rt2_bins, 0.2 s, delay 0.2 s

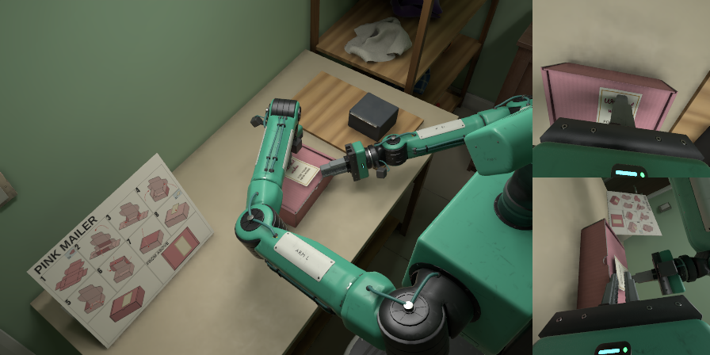R 553 -113 96, 56 81 -17, 24 3 97, 12. L 664 -68 88, -1 1 -100, 17 -99 -1, 0. Base. Camera 11 596 1253, 45 -40 -80, -72 -69 -6

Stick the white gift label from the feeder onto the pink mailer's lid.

0 125 130 116 128 128 128 255 128 128 127 128 128 128 255 128 128 128
